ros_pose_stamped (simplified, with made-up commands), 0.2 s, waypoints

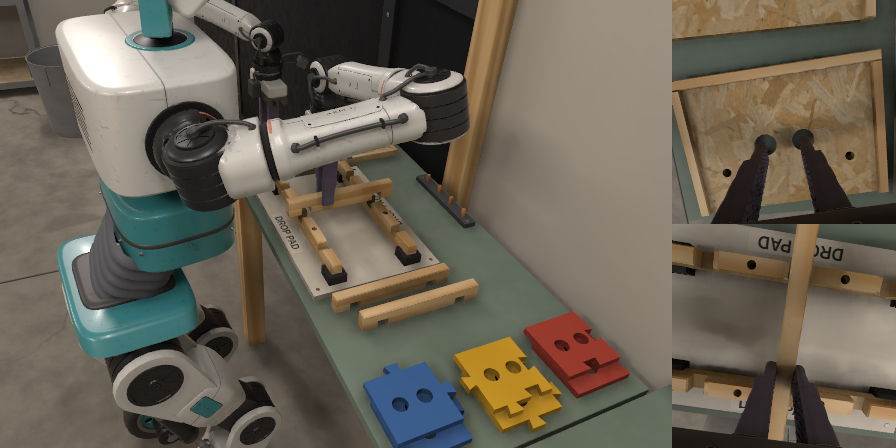R 349 -39 74, 0 0 -100, -11 -99 0, 19. L 376 300 33, 0 0 -100, -6 -100 0, 37. Base. Camera -125 -842 707, 42 68 -60, 87 -50 5
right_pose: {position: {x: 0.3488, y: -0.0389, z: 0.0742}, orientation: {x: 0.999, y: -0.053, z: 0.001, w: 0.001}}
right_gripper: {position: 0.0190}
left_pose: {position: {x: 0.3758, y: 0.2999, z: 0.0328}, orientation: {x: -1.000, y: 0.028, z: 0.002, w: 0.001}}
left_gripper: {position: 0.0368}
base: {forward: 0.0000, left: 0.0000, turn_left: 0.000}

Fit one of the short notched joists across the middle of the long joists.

right_pose: {position: {x: 0.3485, y: -0.0393, z: 0.0667}, orientation: {x: 0.999, y: -0.053, z: 0.001, w: 0.002}}
right_gripper: {position: 0.0000}
left_pose: {position: {x: 0.3757, y: 0.2998, z: 0.0328}, orientation: {x: -1.000, y: 0.028, z: 0.002, w: 0.001}}
base: {forward: 0.0001, left: 0.0000, turn_left: 0.000}
